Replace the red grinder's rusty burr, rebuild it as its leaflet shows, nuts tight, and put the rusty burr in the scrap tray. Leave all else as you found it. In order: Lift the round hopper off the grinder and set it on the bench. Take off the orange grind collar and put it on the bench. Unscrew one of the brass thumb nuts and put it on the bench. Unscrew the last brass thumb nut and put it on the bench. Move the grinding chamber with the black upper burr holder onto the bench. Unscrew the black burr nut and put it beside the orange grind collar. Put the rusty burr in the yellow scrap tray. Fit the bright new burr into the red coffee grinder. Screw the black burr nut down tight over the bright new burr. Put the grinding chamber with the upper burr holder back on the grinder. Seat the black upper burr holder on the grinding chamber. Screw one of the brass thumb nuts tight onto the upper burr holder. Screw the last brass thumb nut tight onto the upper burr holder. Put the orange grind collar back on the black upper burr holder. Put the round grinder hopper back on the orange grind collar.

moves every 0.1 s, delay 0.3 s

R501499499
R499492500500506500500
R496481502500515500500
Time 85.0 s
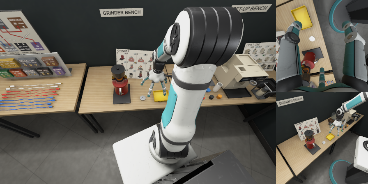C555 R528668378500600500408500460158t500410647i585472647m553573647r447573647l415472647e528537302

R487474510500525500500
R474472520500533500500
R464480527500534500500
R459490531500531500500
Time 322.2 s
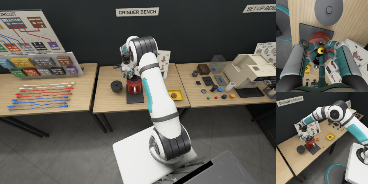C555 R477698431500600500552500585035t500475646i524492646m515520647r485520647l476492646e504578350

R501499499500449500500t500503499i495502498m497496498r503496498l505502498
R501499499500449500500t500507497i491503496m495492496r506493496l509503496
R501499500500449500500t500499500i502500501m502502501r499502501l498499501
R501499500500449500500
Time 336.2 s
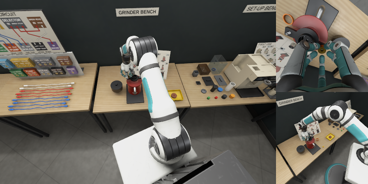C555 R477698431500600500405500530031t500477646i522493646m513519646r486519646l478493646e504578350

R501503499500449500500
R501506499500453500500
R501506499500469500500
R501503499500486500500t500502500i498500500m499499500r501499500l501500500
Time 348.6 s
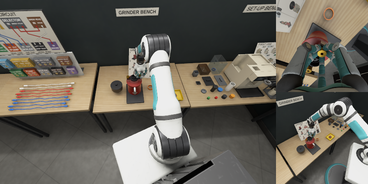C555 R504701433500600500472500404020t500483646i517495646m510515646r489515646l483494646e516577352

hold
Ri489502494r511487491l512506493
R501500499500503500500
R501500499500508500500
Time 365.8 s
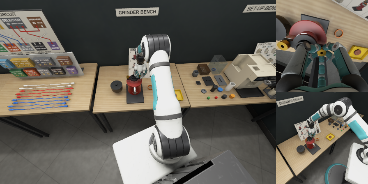C555 R504701432500600500578500437020t500482646i517494646m509514646r488514646l483494646e517577352

R500498499500502500500t500501500i499500500m499500500r500499500l501500500
R501497499500500500500t500500499i500500499m500500499r499500500l499500500
R501495499500494500500t500500499i501500499m500500499r500500499
R500493499500482500500t500499499m500501499r500500499l500500499
R500492499500465501500i501500500m501501500r500501500l500500499
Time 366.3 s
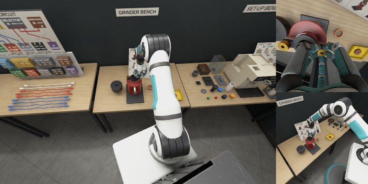C555 R504701432500600500577500436021t500481646i517493647m510515647r488515647l482494647e516577352

R501493499500453501500t500496500i504499500m503504500r498504500l496499500
R501496499500449500500t500495500i505499500m504505500r498505499l495498500
R501499499500449500500t500496501r498504500
R500500499500449500500r499502500
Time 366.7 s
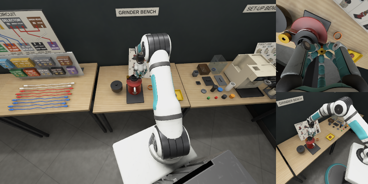C555 R504699432500600500592500461024t500480646i518493646m511516646r487516647l481494646e517576351

R500499499500449500500i502500501
R500499499500448500500m501500501
R501499499500448501500
R501499499500449501500
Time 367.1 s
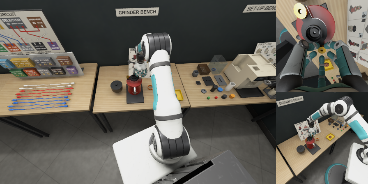C555 R504698432500600500593500536034t500475647i523492646m514521646r485520646l476492646e517575351

R501499499500449500500
R501499499500449500500
R500499499500449500500
R500499499500449500500t500501500i499500500m499499500r501499500l501501500
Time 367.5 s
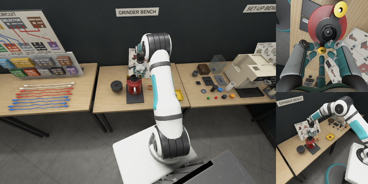C555 R504698432500600500542500591035t500475647i524492647m515521647r485520646l476492646e517575351

R500499499500449500500t500504499i495502498m497495498r503497499l504502499
R501499499500448500500t500501500i499500500m499499500r501500500l501500500
R501499499500448500500
R501499499500449500500l499500501
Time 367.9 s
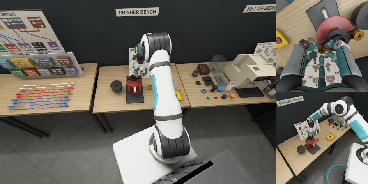C555 R504698432500600500466500594035t500475647i524492647m515521647r485520646l476492646e516575351

R500499499500449500500
R500499499500449500500
R501499499500449500500
R501499499500449500500
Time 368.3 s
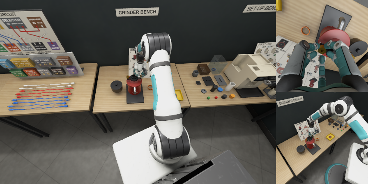C555 R504698432500600500410500543032t500476647i523492647m514519647r486519646l477492646e516575351

R501499499500449501500
R500499499500448501500
R501500500500448500500
R501503500501449500500
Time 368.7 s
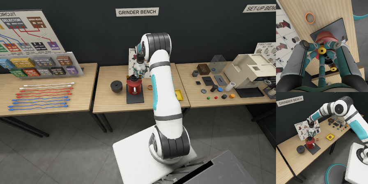C555 R504698432501600500405500468032t500476647i523492647m514519647r486520646l477493647e516575351

R500506499501452500500
R500505498500467500500
R501503499500485500500t500502500i498501500m499498500r500499501l502500500
R501501500500497500500t500505500i495502500m497495500r502496501l505501500
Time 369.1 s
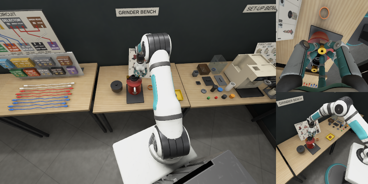C555 R504699433500600500455500411032t500476647i523492647m514519647r486520646l477493647e517575351

R501500499500503500500t500505500r503496500l505502500
R500500499500507500500t500505500i495502500m496495500r504495500l506502500
R500499499500512500500t500505500i495502500m497496500r504495500l503501500
R501499499500528500500t500505497i493502496m495493495r504494496l508502495
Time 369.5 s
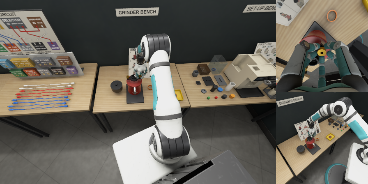C555 R504701432500600500484500401029t500478647i521493647m513518647r486519647l479493647e516577352

R501500499500544500500t500510494i487504491m490487490r508488491l515505491
R501500499501551500500t500513492i483506489m487484487r511484488l519506488
R500499499501552500500i483506490
R500499499500552500500m486486488r508484490
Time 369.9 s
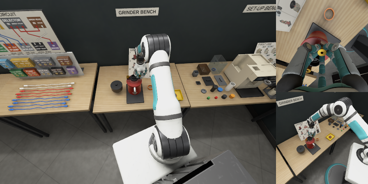C555 R504701432500600500461500408021t500482647i517494647m512515648r489515648l482494647e516577352

R501499499500553500500t500513492r506484490
R501499499500553499500
R501498499500552500500
R500498500500552500500
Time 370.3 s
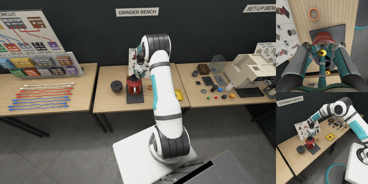C555 R504701432500600500408500461019t500483646i516494646m512513646r491515646l483494646e516577352

R501498500500552500500
R501499500500552500500
R501499500500553500500t500512493m484489489r509484489
R501499500500553499500i483506489m483491490l518505489
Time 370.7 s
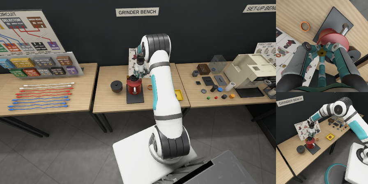C555 R504701432500600500408500538019t500483646i516495646m512513646r490515646l483494646e516576352

R501498500500552499500
R501498500500552500500
R501498500500553500500i484504490l517507489
R502499499500553500500
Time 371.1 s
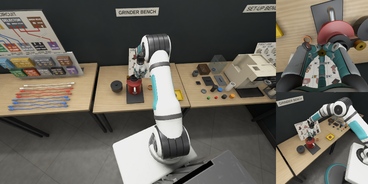C555 R504702432500600500462500592019t500483646i516495646m512512646r490514646l483494646e517577352

R502499499500552499500
R502499499500552499500
R502498499500553499500m483490489l518506489
R502498499500553500500
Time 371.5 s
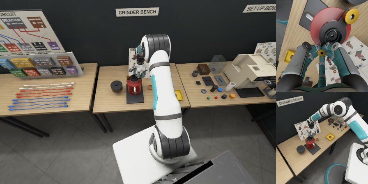C555 R504701432499600500538501592019t500483646i515494645m512513646r490515646l483494646e517577352

R502498499500552500500
R502498499500552500500
R501498498500552499500
R501498498500552499500m484490490l518508489
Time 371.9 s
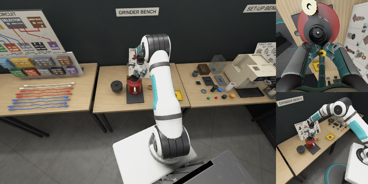C555 R504702432500600500593500538019t500483646i516495645m511513646r489514646l483493646e517577352

R501498498500552500500
R501498498500553500500
R501498498500553500500
R501498498500542500500i485505491m482491490r509483489l519506489
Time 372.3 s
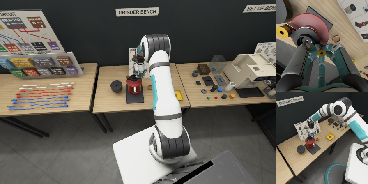C555 R504702432500600500592500462019t500483646i516495645m511513646r489514646l483494646e516577352

R501498498500522500500i487508492m479493490r507481489l520500489
Ri489510492m478495490r505480489l521496489
Ri490512492r504479488l522494488
Rt501512493i490513492m478496490l522493488
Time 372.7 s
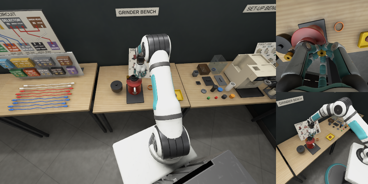C555 R504702432499600500544500410019t500483646i513491645m514510645r493517646l482500646e517577352

Rt500507496i494506496m487497495r504489494l512498494
R500498499500499499500t500501500i499501500m499499500r500499500l501500500
R500497499500498499500t500500499i500500499m503498500r500501500l499501500
Rt500500499i500500499m503498500r499501500l499500500
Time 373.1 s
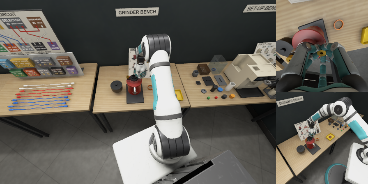C555 R504702432499600500539500408019t500483646i513491645m513510645r493517646l482499646e517577352

Rt500500499i500501499m502499499l499500499
Rt500499500i501500500m502499499r499501500l498500500
Rt500497500i503500500m503502499r498502500l496499500
Rl495499500
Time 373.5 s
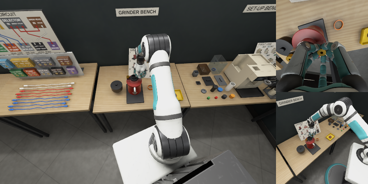C555 R504701432500600500541500409023t500481646i515489645m514513647r493518646l481499646e517577352

Rt500499500
hold
R500499499l496498501
R500491499l496498501
R500481499l495498502
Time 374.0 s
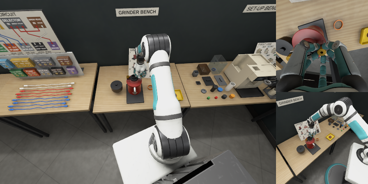C555 R504701432500600500541500409028t500478646i518489645m517514646r491520646l478499645e516576352

R501477499i501501500m499501500r498500500l499498501
R501480499t500499501i503502501m498503501r497499501l502497501
R501488499t500498501i504502501m498504501r496499500l503497500
R500495499500499500500i503502501l502497500
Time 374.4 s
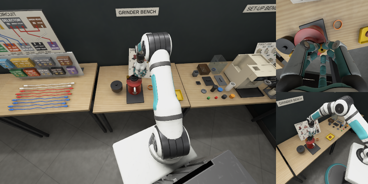C555 R504696432500600500541500409029t500478646i518489645m517514646r491520646l474497646e517574351

Ri502501501m499502500r498500500
hold
R501499499t500499500i501500500m500501500
Rt500492503i512497504m505507503r495507503l489496504
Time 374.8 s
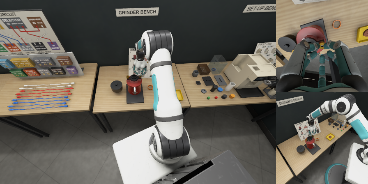C555 R504692432500600500541500409031t500477647i521492646m515518646r487519646l477494647e517572349

Rt500471506i537489506m516524506r483523506l467489506
Rt500453504i571478495m528540504r471540504l432477496
Rt500447497i570478485m531543498r468544497l432477486
Rt500463494i547485482m524533494r476532494l444482476
Rt500481494i521493487
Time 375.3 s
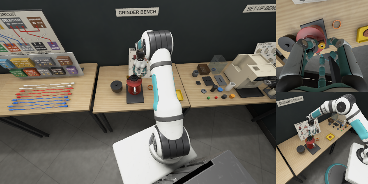C555 R504692432500600500542500409067t500457652i545485653m524533651r476533652l456486653e517572349

Rt500492497i508497493
Rt500497499i507497494m502502499l495498495
Rt500499500i506498495l498499498
R501498499500498500500t500505501i509497492m499499500r501499500
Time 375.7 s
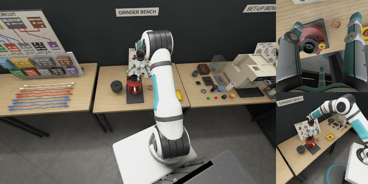C555 R504692432500600500542500409158t500411647i603467638m552572647r448571647l390465632e517572349

R503489500500485500500t500511501m497496500r503497500
R505478501500469500500t500512500m495494500r505494500
R511473502500458500500t500510499m495492499r505492499
R517475503500454500500t500506499m494492499r506492499
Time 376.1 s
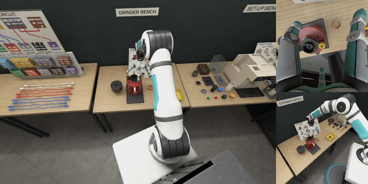C555 R504691432500600500545500411158t500413647i608465633m552572647r448571647l387463629e517572349

R523479506500453501500t500505500m494492500r506492500
R528484507500454500500t500504500m494492500r506492500
R534489508500456500500t500505500m494491500r506491500
R538493509500457500500t500506500m493491500r506491500
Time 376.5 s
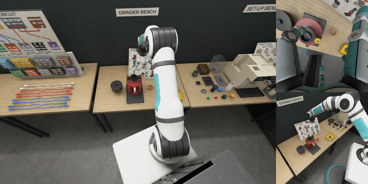C555 R509681434500600500589500455135t500425646i611464631m545561647r455562647l387463629e519567346

R533496508500459500500t500507500m493491500r507491500
R522499505500463500500t500507500m493491500r507491500
R512504502500462500500t500508500m493491500r507491500
R507509501500456500500t500508500m493491500r507490500
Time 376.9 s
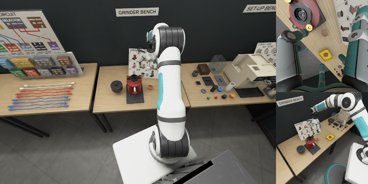C555 R524677438500600500598500520114t500432647i611464631m537551647r463551647l387463629e526567347

R505515501500452499500t500508500m494491500r507491500
R504522500500451500500t500508500m497496500r503496500
R504530500500450500500t500509500m498496500r502496500
R504536500501450500500t500510500r501498500
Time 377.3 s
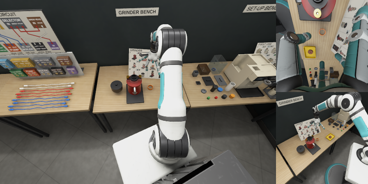C555 R529680439500600500568500574089t500442647i611464631m529540647r471540647l387463629e528570348

R503543499501450500500t500502499m498497499r502497499
R503550499500450500500t500506498i499500500m495494498r505494498l504501503
R502555499500452500500t500503500i502499498m499500500r501500500l500500501
R501558499501454500500t500504500i502499498m499499500r501498500
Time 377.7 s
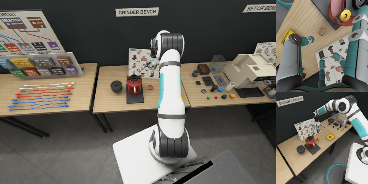C555 R531694440500600500499500600075t500453647i611464631m526536647r474536647l387463629e529576353

R501558499501457500500t500508499i501500499m497495499r503495499l503501503
R501557499501461500500t500500501i503499497m502502501r498502501l499500499
R501549499501471500500t500498501m502503501
R500535499501483500500r497504501
